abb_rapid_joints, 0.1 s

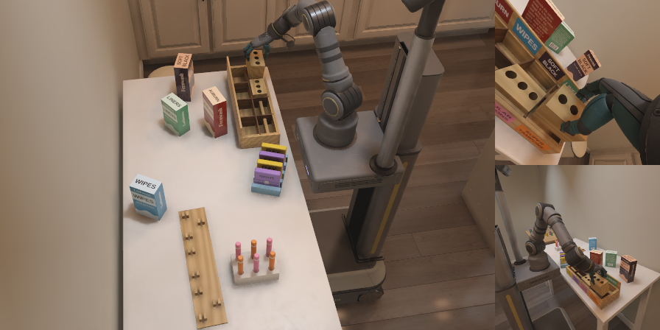R joints 57 27 -26 104 68 60 -122, 268 -397 137, 12 -9 -99, 99 1 12, 49, tips 12 9 105, 18 70 105, 3 70 105. Torso joints 575. Base. Camera 539 1170 1373, -10 -64 -76, -99 14 1
MoveAbsJ [56.6,26.8,-25.8,104.4,67.8,59.9,-122.3], vmax, fine, tool0;
g_MoveTo 48.7;
Set_thumb [11.8,8.7,104.6];
Set_index [17.7,69.8,105.1];
Set_middle [3.2,70.2,105.0];
Set_torso [575.0];
Set_base [0.0,0.0,0.0];

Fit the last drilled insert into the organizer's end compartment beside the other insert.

MoveAbsJ [56.6,27.4,-25.7,104.6,68.3,59.3,-122.7], vmax, fine, tool0;
g_MoveTo 33.8;
Set_thumb [15.0,44.7,94.6];
Set_index [17.4,46.0,100.1];
Set_middle [3.4,56.3,102.0];
